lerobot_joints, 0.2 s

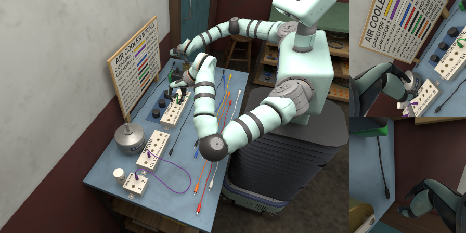R joints 83 48 -81 71 51 -80 60, 705 -303 830, 12 -69 -71, 99 17 0, 12, tips 13 22 105, 13 56 105, 6 37 62. L joints 62 65 -27 129 106 -140 106, 490 258 986, 0 26 -97, -100 0 0, 12, tips 12 -22 104, 13 -57 105, 5 -36 62. Torso joints 179. Base. Camera 259 848 1581, 25 -63 -74, -93 -36 -2
{"right_j1.pos": 82.7, "right_j2.pos": 47.6, "right_j3.pos": -80.7, "right_j4.pos": 71.4, "right_j5.pos": 51.4, "right_j6.pos": -80.5, "right_j7.pos": 60.3, "right_grip.pos": 15, "right_thumb_x.pos": 12.9, "right_thumb_y.pos": 21.8, "right_thumb_z.pos": 104.5, "right_index_x.pos": 12.9, "right_index_y.pos": 56.4, "right_index_z.pos": 105.1, "right_middle_x.pos": 5.6, "right_middle_y.pos": 36.7, "right_middle_z.pos": 62.2, "left_j1.pos": 62.3, "left_j2.pos": 65.5, "left_j3.pos": -27.1, "left_j4.pos": 129.1, "left_j5.pos": 105.6, "left_j6.pos": -139.7, "left_j7.pos": 105.5, "left_grip.pos": 15, "left_thumb_x.pos": 12.4, "left_thumb_y.pos": -21.9, "left_thumb_z.pos": 104.4, "left_index_x.pos": 12.6, "left_index_y.pos": -57.1, "left_index_z.pos": 104.8, "left_middle_x.pos": 5.4, "left_middle_y.pos": -36.1, "left_middle_z.pos": 62.0, "t1.pos": 179.5, "forward.pos": 0.0, "left.pos": 0.0, "turn_left.pos": 0.0}

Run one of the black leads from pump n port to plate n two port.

{"right_j1.pos": 82.6, "right_j2.pos": 47.3, "right_j3.pos": -80.9, "right_j4.pos": 70.9, "right_j5.pos": 51.0, "right_j6.pos": -80.1, "right_j7.pos": 60.2, "right_grip.pos": 15, "right_thumb_x.pos": 12.9, "right_thumb_y.pos": 21.5, "right_thumb_z.pos": 104.5, "right_index_x.pos": 12.8, "right_index_y.pos": 56.2, "right_index_z.pos": 105.1, "right_middle_x.pos": 5.6, "right_middle_y.pos": 36.9, "right_middle_z.pos": 61.8, "left_j1.pos": 62.3, "left_j2.pos": 65.5, "left_j3.pos": -27.1, "left_j4.pos": 129.1, "left_j5.pos": 105.6, "left_j6.pos": -139.7, "left_j7.pos": 105.5, "left_grip.pos": 15, "left_thumb_x.pos": 12.5, "left_thumb_y.pos": -21.4, "left_thumb_z.pos": 104.3, "left_index_x.pos": 12.6, "left_index_y.pos": -56.7, "left_index_z.pos": 104.8, "left_middle_x.pos": 5.3, "left_middle_y.pos": -36.2, "left_middle_z.pos": 62.2, "t1.pos": 179.5, "forward.pos": 0.0, "left.pos": -0.1, "turn_left.pos": 0.0}
